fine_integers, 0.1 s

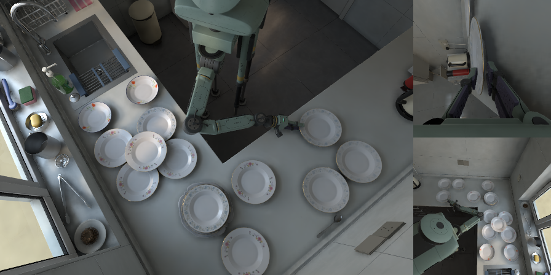R 325 557 829, -30 92 -26, 8 -24 -97, 19. Base. Camera 942 307 2053, -28 -16 -95, -37 93 -5
32486,55703,82876,-18116,-2900,2190,1900,0,0,0

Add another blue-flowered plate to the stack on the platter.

32309,56641,82811,-18123,-2869,2161,0,-6,-11,0
